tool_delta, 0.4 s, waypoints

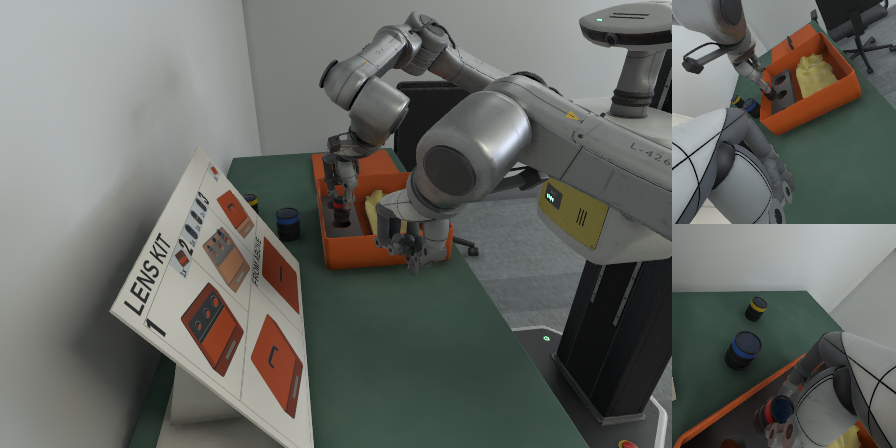R -4 365 749, -1 100 1, -50 -1 87, 16, tips 15 27 134, 17 71 135, 7 48 68, -11 46 61. L 93 328 457, 0 100 0, 35 0 -94, 0, tips 23 -48 87, 19 -51 134, 6 -47 81, -11 -44 72. Base. Camera 1300, -2 49 87, 100 3 0

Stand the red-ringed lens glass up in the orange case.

R511467527501500506485t501514496i502486497r500500500 L500499500t500500500i500500500m500500500r500501500 B500500500
